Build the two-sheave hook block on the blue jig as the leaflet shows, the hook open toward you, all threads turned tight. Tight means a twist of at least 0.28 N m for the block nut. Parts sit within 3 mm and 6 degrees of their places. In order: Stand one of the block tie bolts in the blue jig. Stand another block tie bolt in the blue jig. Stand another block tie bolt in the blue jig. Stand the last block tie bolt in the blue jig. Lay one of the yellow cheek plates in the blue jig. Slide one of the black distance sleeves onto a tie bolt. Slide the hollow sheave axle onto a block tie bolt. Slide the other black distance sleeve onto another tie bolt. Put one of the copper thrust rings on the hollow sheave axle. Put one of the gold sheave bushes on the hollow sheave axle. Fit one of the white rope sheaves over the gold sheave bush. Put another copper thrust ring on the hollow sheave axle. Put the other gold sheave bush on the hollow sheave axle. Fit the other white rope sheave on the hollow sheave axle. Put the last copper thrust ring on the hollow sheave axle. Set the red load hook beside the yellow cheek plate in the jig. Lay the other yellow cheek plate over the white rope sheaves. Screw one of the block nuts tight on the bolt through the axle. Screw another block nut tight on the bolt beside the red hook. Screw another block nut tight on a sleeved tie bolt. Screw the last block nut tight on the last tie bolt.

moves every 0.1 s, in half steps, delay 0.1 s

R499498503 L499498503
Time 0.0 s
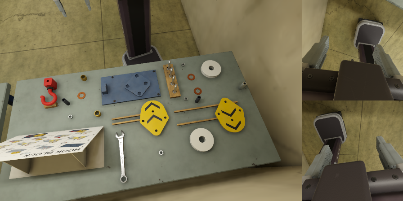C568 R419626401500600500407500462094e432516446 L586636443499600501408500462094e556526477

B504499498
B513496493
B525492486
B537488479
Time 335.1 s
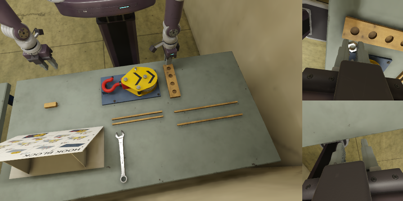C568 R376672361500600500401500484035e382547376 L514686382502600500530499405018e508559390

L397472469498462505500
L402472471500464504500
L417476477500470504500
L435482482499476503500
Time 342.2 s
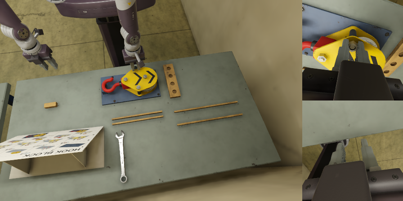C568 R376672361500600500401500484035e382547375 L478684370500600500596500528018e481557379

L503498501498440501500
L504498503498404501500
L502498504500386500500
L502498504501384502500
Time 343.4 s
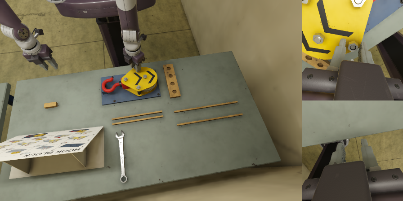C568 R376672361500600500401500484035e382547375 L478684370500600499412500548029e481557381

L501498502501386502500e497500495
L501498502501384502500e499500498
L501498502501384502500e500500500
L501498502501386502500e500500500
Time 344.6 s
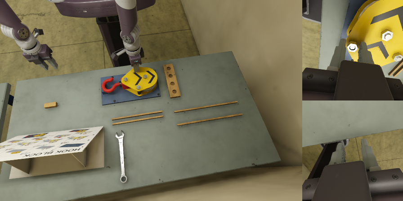C568 R376672361500600500401500484035e382547375 L479683371501600500539500408029e481557379

L501498502500432500500e499500503
L502498504500476500500e510508542
L501498502e510508542
Le512508541
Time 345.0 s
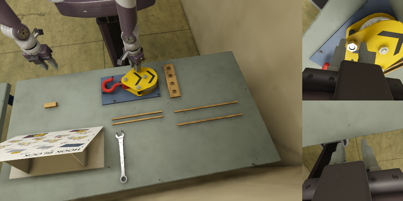C568 R376672361500600500401500484035e382547375 L479683371501600499573499431029e481557380

hold
hold
L501500502500506500471
L502500504500520500500
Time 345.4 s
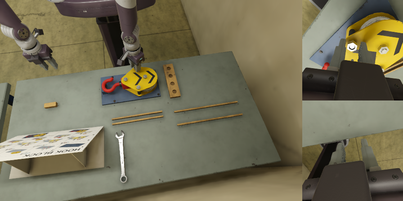C568 R376672361500600500401500484035e382547375 L479683371500600500572500431029e481556379

L502498504500556500500
L502498504499594498500
L502498504499614498500
L504498503499618498500
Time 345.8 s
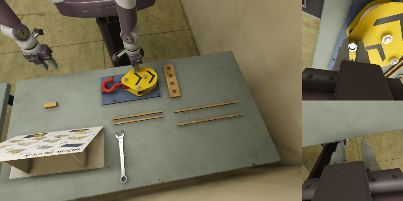C568 R376672361500600500401500484035e382547375 L478683371500600499519499402018e481557380

L504498503501616497500
L504498503501614497500
L504498503499614498500
L504498503499616498500
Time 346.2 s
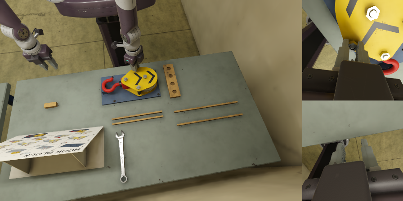C568 R376672361500600500401500484035e382547375 L478683370500600500447500415018e481557379

L504498504499616498500
L504498504498616496500
L504498504498614496500
L504498504500616496500
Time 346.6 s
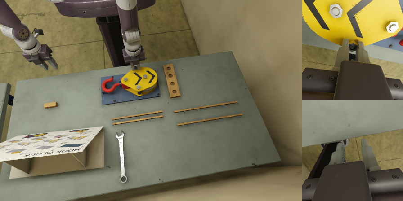C568 R376672361500600500401500484035e382547375 L478683370499600500401499485018e481557380

L504498504500618496500
L504500504499616498500
L504500504499614498500
L504500504497614499500
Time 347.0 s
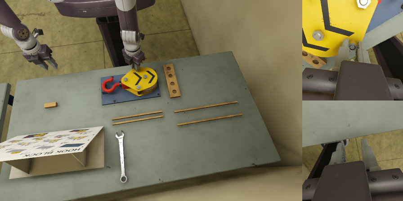C568 R376672362500600500401500484035e382547375 L478683370500600500432500573018e481557380

L504500504499616498500
L504500504501616497500
L504500504499614498500
L504500504501616497500e500502504
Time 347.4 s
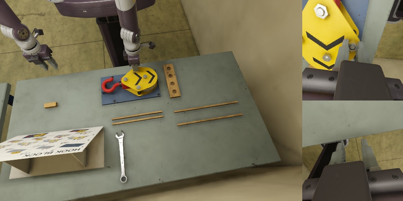C568 R376672361500600500401500484035e382547375 L478683370500600499501501600018e481557379

L504500504501616497500e498502505
L504500504501616497500e498502505
L504500504501616497500e499502503
L504500504501606497500e497502504
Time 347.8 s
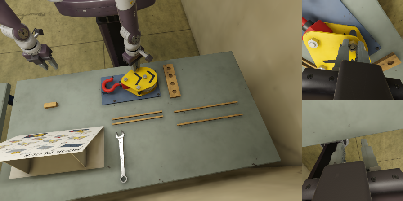C568 R376672361500600500401500484035e382547375 L478684371499600500583501556018e481557379

L504500504501568497500e497502504
Le485496447
Le485496447
Le485496447
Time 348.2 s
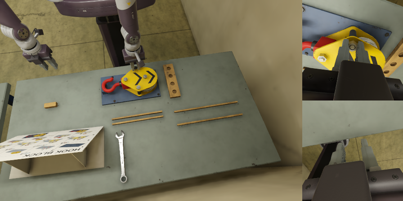C568 R376672361500600500401500484035e382547375 L478684371499600500596501528018e481557379

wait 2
L504500504499492498511
L504500504499478498500
L504498503502440499500
L503498501500402500500
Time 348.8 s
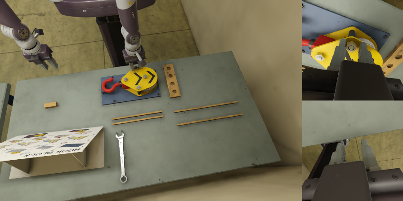C568 R376672361500600500401500484035e382547375 L479684371500600500592501538029e481557380

L501500502500384500500
L499498503500384500500
L501498502501384502500
L501498502501384502500
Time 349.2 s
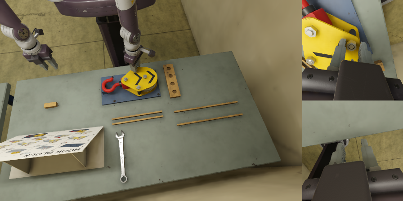C568 R376672361500600500401500484035e382547375 L478684371500600500523500597029e481557379

L502500504501384502500
Re499500498 L502500504500384500500e502502508
L501498502500384500500
L500498504500386500500
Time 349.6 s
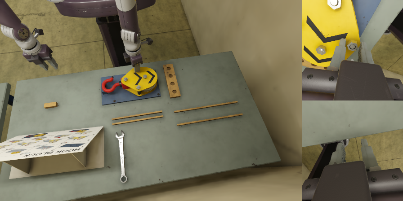C568 R376672361500600500401500484035e382547374 L479684371500600500440500580029e481557380

L501498502500386500500
L501500502500384500500
L500498500498386501500
L501498502499384503500
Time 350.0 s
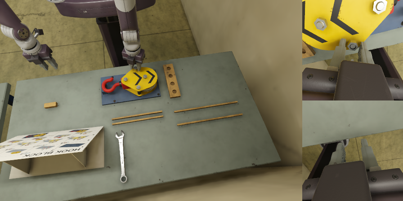C568 R376672361500600500401500484035e382547374 L479684371501600500402501518029e480557378

L501498502499384503500e504500504
L502498504501382502500e502500499
L501498502501386502500e501500497
L501498502500386500500e501500502
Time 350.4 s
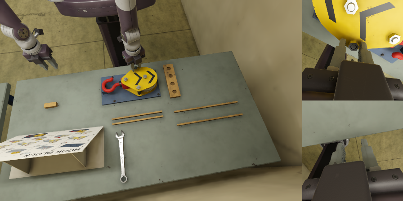C568 R376672361500600500401500484035e382546374 L479684371500600500429501429029e480557379

L501498502500384500500e501500502
L501500502498386501500e503500501
L501500502498384501500e503500501
L502498504499384503500e503498501
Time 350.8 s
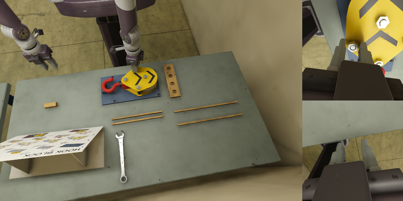C568 R376672361500600500401500484035e382547374 L479684371501600500497500400029e480557379

L502498504499384503500
L501498502500394500500e500500500
L501498502500434500500e498500496
L501500502500476500500e512510550
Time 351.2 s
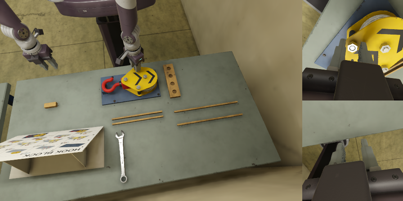C568 R376672361500600500401500484035e382546374 L479683371501600500569500428029e481557379

Le513510552
Le513510552
hold
hold
L501498502500506500471
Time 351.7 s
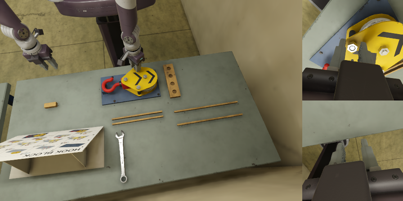C568 R376672361500600500401500484035e382546374 L479684371501600500573500431029e481557379

L501498502500520500500
L501498502500558500500
L502498504500596500500
L502498504500612500500
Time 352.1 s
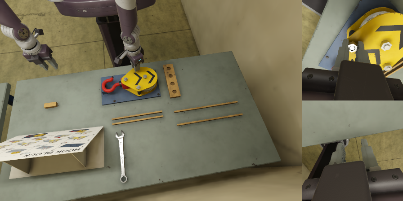C568 R376672361500600500401500484035e382546374 L479684371501600501549500413018e481557379

L502498504500616500500
L500498504500616500500
L501498506499616498500
L501498506499614498500
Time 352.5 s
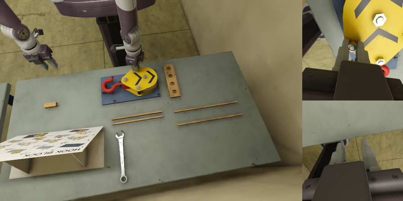C568 R376672361500600500401500484035e382546374 L479684370500600500466500406018e481557379

L502498508502614499500
L502498508502616499500
L502498508502616499500
L505498509502614499500
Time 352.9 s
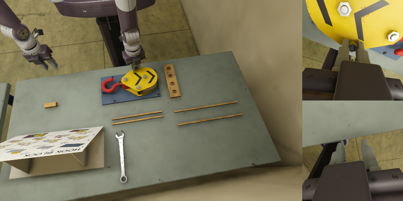C568 R376672361500600500401500484035e382546374 L478684370500600500406500465018e481557379

L505498509501616497500
L505498509501616497500
L505498511501616497500
L507498510501614497500
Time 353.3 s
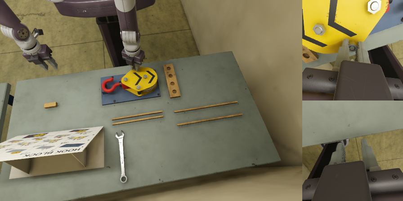C568 R376672361500600500401500484035e382546374 L478684370500600500412500548018e480557379

L507498510500616500500
Re500500500 L507500510502616499500e494498474
Re501502502 L507500510501616497500e492498479
Re502502504 L508500507501616497500e495500489
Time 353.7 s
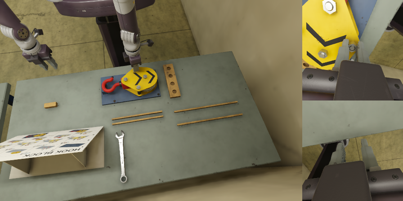C568 R376672361500600500401500484035e382546374 L478684370499600500479500598018e480557375

Re500502504 L508500507501618497500e495500491
L508500507501614497500
L507500505501614497500
L507500505501616497500
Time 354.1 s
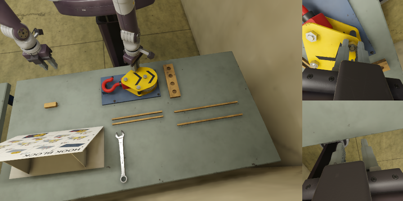C568 R376672361500600500401500484035e382547375 L478684371499600500569500572018e480557373

L507500505501608497500
L506500504501568497500
L506498504501524497500
hold
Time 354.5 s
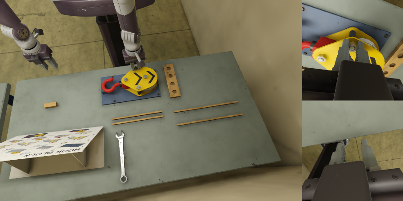C568 R376672361500600500401500484035e382547375 L478684371499600500596500528018e480557373

hold
L506498504499490498511
L506498504499476498500
L505500502501440497500
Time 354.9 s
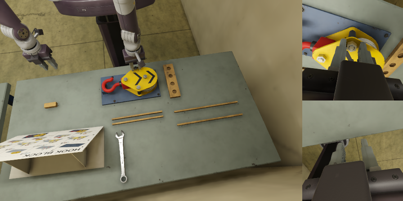C568 R376672361500600500401500484035e382547375 L479684371500600500594500534029e480557373

L501500502502404499500
L499498503500386500500
L500498504497382499500
L500498504500382500500
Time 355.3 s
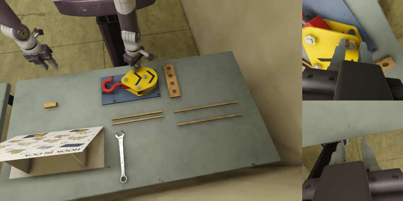C568 R376672361500600500401500484035e382547375 L479684371500600500554499584029e480557374

L501498502500382500500
L503498501500386500500
L503500501498384501500
L501500502498384501500
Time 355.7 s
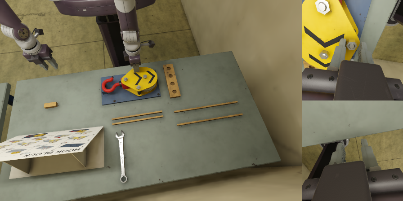C568 R376672361500600500401500484035e382547375 L479684371501600500460500592029e480557378

L501498502498384501500e501500506
L501496502501386502500
L501498502501384502500
L502500504500384500500
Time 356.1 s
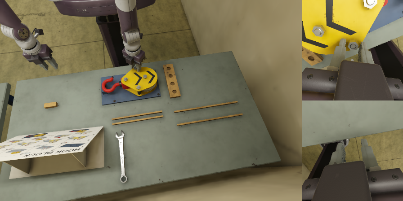C568 R376672361500600500401500484035e382547375 L479684371501600501404501529029e480557378

L501498502498384501500
L501498502498386501500
L501498502499384503500
L499498503499386503500
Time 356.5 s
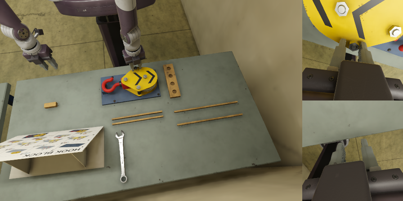C568 R376672361500600500401500484035e382547375 L479684371501600500416501446029e481557379

L501498502500384500500
L501500502500384500500
L501500502498384501500
L501498502499386503500
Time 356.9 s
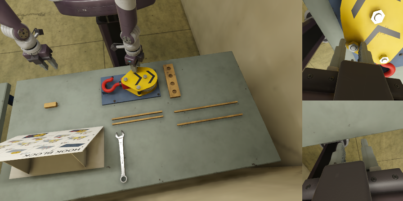C568 R376672361500600500401500484035e382547375 L479684371501600501476501403029e480557379

L501498502499384503500
L501498502500384500500
L501498502500392500500
L501498502500432500500
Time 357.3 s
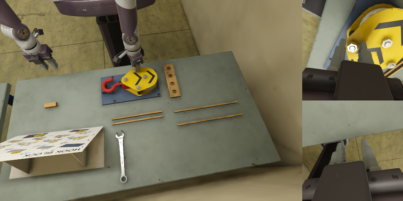C568 R376672361500600500401500484035e382547375 L479684371501600501565500424029e480557379

L501498502498476501500
hold
hold
L501500502500508500471
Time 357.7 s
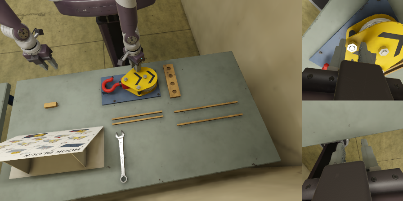C568 R376672361500600500401500484035e382547375 L479684371500600500573500432029e481557380

L501500502500520500500
L501500502500558500500
L501500502500596500500
L502500504500614500500
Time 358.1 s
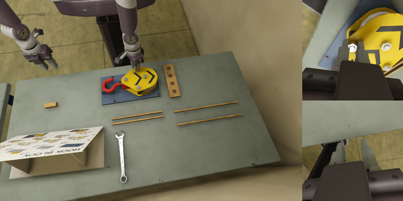C568 R376672361500600500401500484035e382547375 L479684371500600500550500413018e481557379

L500500504500616500500
L500500504501616497500
L501500506501616497500
L501500506500616500500
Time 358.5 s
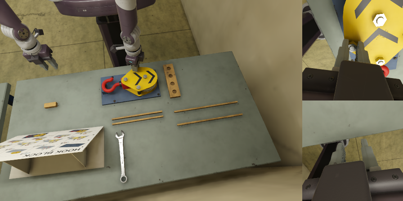C568 R376672361500600500401500484035e382547375 L479684370501600500466500406018e481557379

L502500508502616499500
L502500508502616499500
L503500510502616499500
L503500510502616499500
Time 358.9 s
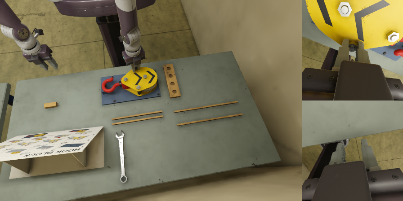C568 R376672361500600500401500484035e382547375 L479684370500600500403500475018e481557379

L503500510501614497500
L505500511501616497500
L505500511501616497500
L507500510501618497500
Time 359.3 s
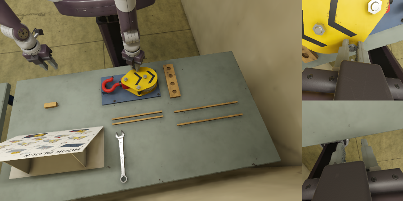C568 R376672361500600500401500484035e382547375 L478684370500600500412500547018e481557379

L507500510501618497500
L507500510499616498500e495498487
L507500510499614498500e495498480
Re499500498 L509500509500616500500e492496471
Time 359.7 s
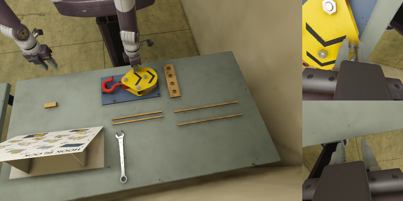C568 R376672361500600500401500484035e382547375 L478684370500600500479500598018e481557379

Re500500500 L508500507502616499500e491496469
L508500507501618497500
L508500507501616497500
L507500505501616497500
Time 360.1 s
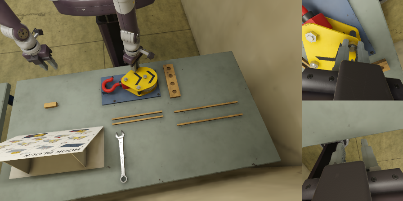C568 R376672361500600500401500484035e383547375 L478684371500600500561500579018e480557375

L507500505501606497500
L507500505501568497500
hold
hold
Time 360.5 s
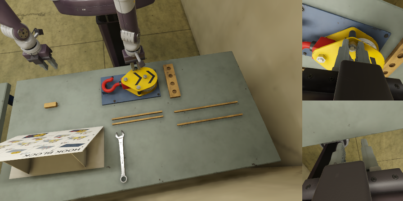C568 R376672361500600500401500484035e383547375 L478684371500600500596500528018e480557376

L506500504500498500500
hold
hold
hold
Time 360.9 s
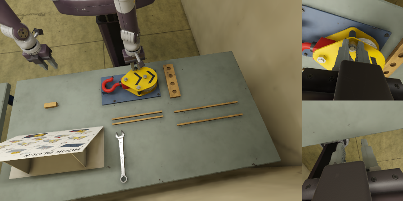C568 R376672362500600500401500484035e383547375 L478684371500600500596500528018e480557376

L506500504499492498511
L506500504499478498500
L504500503500440500500e494500492
L500500504500404500500
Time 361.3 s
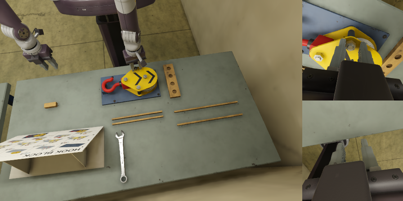C568 R376672361500600500401500484035e382547375 L479684371500600500589500546029e480557375

L499498503500386500500
L499498503500384500500
L502498504500382500500
L503498505500382500500
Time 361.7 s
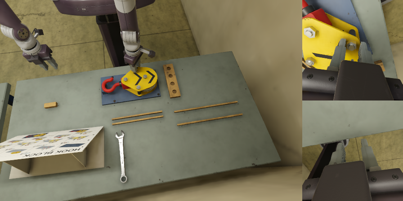C568 R376672361500600500401500484035e382547375 L479684371501600501523499597029e480557378

L501500502498384501500
L501500502498386501500
L501498502501386502500
L501498502501384502500
